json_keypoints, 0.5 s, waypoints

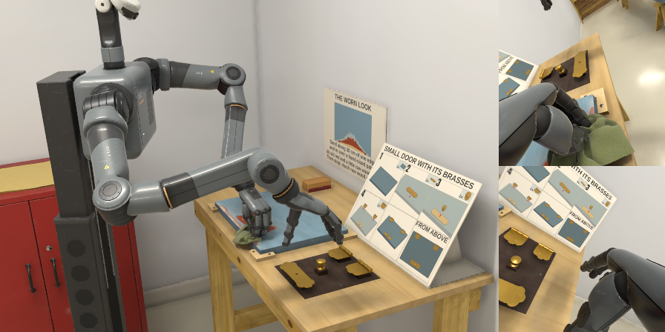R 585 -430 194, 0 0 -100, 97 23 0, 96, tips 17 -13 122, 29 106 123, 6 107 125, -18 107 121. L 437 -85 45, -5 -6 -100, -69 73 -1, 0, tips 16 -44 120, 25 -58 125, 6 -57 124, -13 -50 121. Camera 501 -1639 803, -4 94 -33, 100 3 -5
{"right": {"points": [584.8, -430.4, 314.2, 528.8, -443.5, 193.9, 641.7, -416.9, 194.5], "thumb": [16.9, -12.7, 121.9], "index": [29.1, 106.0, 123.5], "middle": [5.6, 107.0, 124.6], "ring": [-18.0, 106.8, 121.1]}, "left": {"points": [442.9, -78.7, 164.2, 430.0, -78.2, 44.5, 443.7, -92.7, 44.6], "thumb": [15.6, -44.3, 120.3], "index": [24.5, -58.5, 125.2], "middle": [5.6, -56.9, 124.4], "ring": [-12.9, -50.4, 121.2]}}

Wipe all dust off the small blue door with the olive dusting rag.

{"right": {"points": [585.8, -426.7, 315.0, 529.9, -440.3, 194.8, 642.8, -413.5, 195.2], "thumb": [16.8, -12.7, 121.9]}, "left": {"points": [369.5, 96.4, 158.8, 355.7, 96.9, 39.2, 369.4, 82.4, 39.2], "thumb": [21.9, -72.0, 104.7], "index": [22.6, -34.1, 113.8], "middle": [5.6, -45.3, 119.0], "ring": [-13.0, -50.7, 121.1]}}
